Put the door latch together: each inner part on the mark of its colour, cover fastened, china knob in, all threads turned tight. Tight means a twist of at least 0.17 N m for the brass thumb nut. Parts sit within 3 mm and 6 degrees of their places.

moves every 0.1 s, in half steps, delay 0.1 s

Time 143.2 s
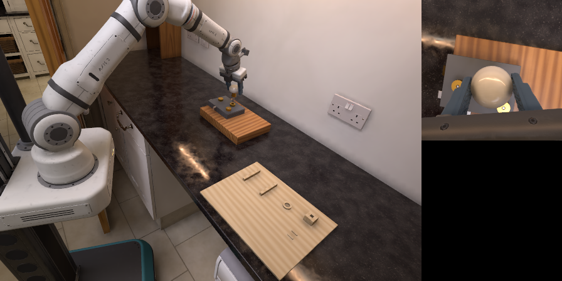C537 R536627505523593528576501435052e458534434

R501520498
R500520500
R498520499
R498518499
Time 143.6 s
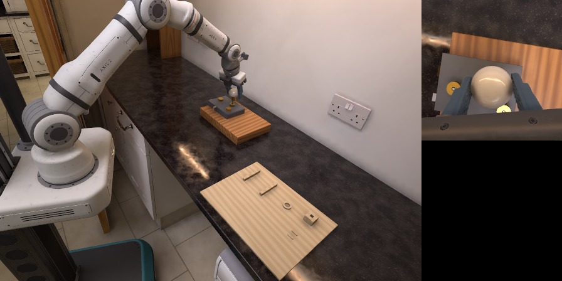C537 R536632505523593527576500435052e459536435

R498518499
R500518500
hold
hold
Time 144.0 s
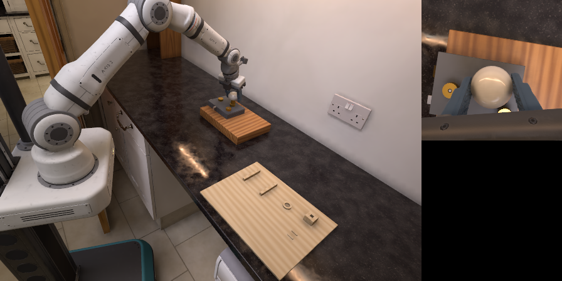C537 R536636505523593527576500435052e460537436

R498500499
hold
R498500499499500502516
hold
hold
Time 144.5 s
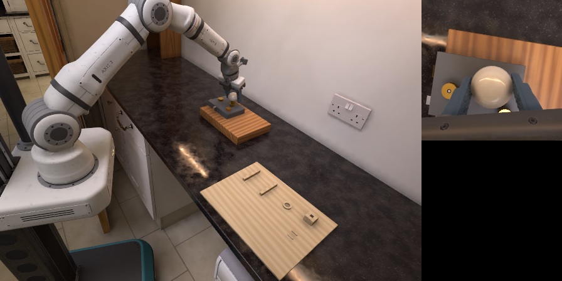C537 R536636505523593527576500435054e460537436

R501500498
R499496497
R494476493
R488454488
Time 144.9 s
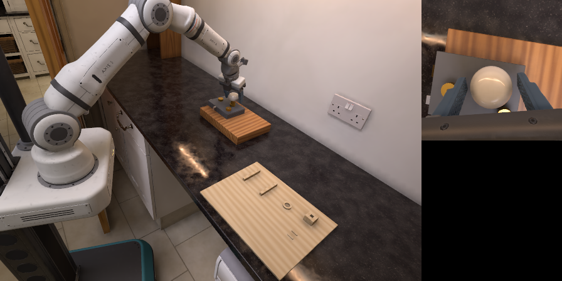C537 R536636505523594527576500435068e460538436

R480436477
R472428471
R461424461
R451426454500500500500
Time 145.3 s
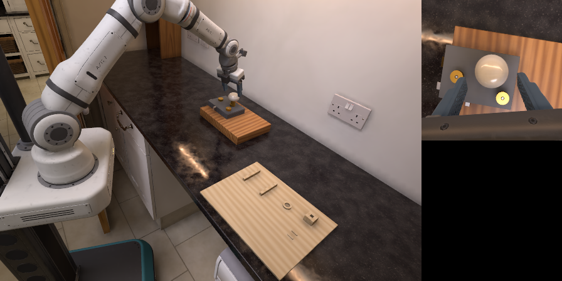C537 R532625501523593527576500435068e455529431

R447428453
R450434456
R463448467
R474466476
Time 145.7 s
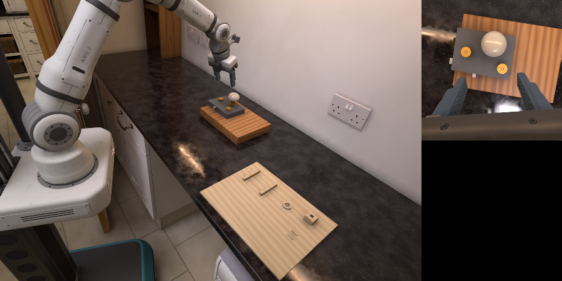C537 R522610492523593527576500435068e443516421

R488484488
hold
hold
R500500500
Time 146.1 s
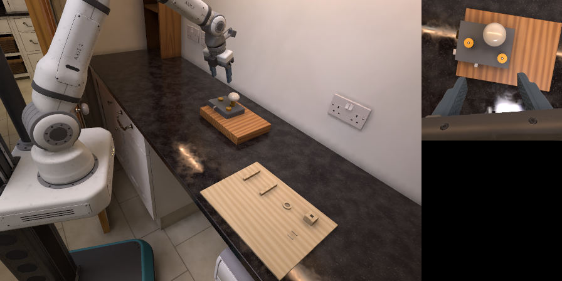C537 R518605489523593527576500435068e439513418

hold
hold
hold
hold
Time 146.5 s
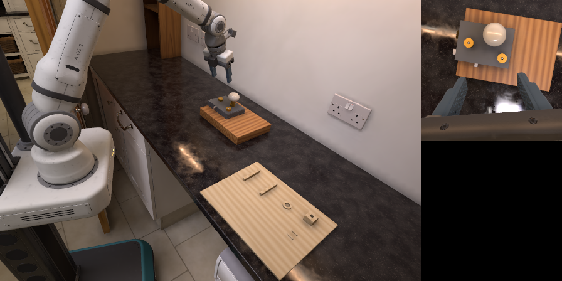C537 R518605489523593527576500435068e439513418

hold
hold
hold
hold
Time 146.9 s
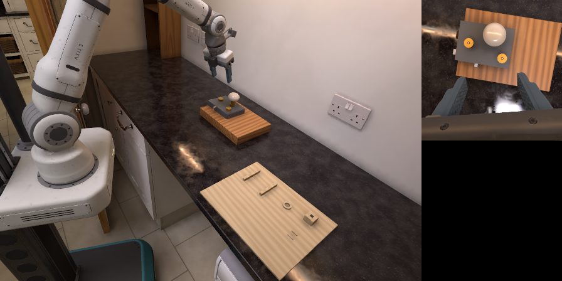C537 R518605489523594527576500435068e439513418

done
